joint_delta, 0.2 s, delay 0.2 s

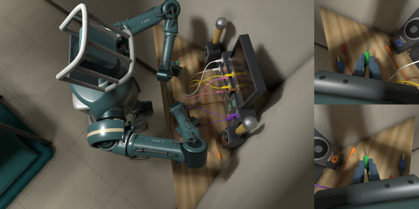R joints 103 19 -133 121 65 -98 -17, 403 -226 909, 38 -66 -65, -86 -51 1, 13. L joints 97 23 -130 128 60 -105 -12, 364 231 901, 40 65 -65, 85 -52 -1, 13. Torso joints 407. Base. Camera 247 -410 1981, -1 35 -94, 99 -10 -5

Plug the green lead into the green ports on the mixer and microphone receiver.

R557471527522455539379487 L575485493551441548390487
